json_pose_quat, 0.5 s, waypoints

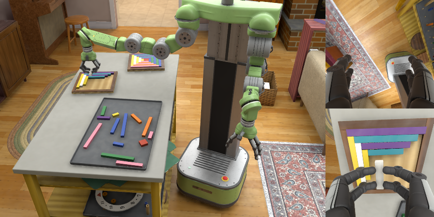R 209 -802 885, 0 0 -100, -44 90 0, 12, tips 18 -15 130, 18 14 130, -18 14 130, -18 -14 130. L 473 256 833, 0 1 -100, -19 -98 -1, 126, tips 18 74 147, 18 -74 147, -18 -74 147, -18 74 147. Base. Camera 1644 415 1848, -74 -36 -57, -43 90 -2
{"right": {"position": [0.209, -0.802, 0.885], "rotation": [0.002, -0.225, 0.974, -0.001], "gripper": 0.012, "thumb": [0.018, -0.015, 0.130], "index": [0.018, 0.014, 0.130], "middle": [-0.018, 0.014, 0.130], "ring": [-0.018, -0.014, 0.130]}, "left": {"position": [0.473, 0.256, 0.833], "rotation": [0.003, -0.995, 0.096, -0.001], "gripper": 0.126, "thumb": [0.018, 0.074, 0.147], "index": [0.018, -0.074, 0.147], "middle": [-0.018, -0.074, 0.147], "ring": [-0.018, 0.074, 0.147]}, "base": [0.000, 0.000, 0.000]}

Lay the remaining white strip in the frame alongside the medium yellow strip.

{"right": {"position": [0.221, -0.818, 0.851], "rotation": [0.010, -0.225, 0.974, -0.034], "gripper": 0.000, "thumb": [0.018, -0.011, 0.128], "index": [0.018, 0.008, 0.127], "middle": [-0.018, 0.007, 0.126], "ring": [-0.018, -0.006, 0.126]}, "left": {"rotation": [0.002, -0.995, 0.096, 0.000]}}
